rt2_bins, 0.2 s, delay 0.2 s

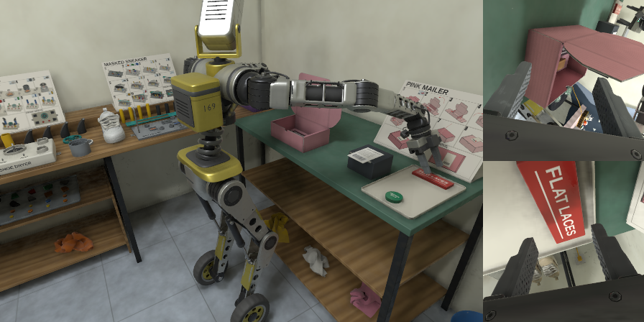R 549 -559 61, 4 -51 -86, 99 -12 12, 56. L 558 252 152, -7 -87 -50, -2 -50 87, 64. Base. Camera -533 -935 642, 49 72 -48, 81 -59 -6

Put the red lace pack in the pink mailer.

0 130 131 116 128 128 128 125 128 128 128 128 128 128 106 128 128 128
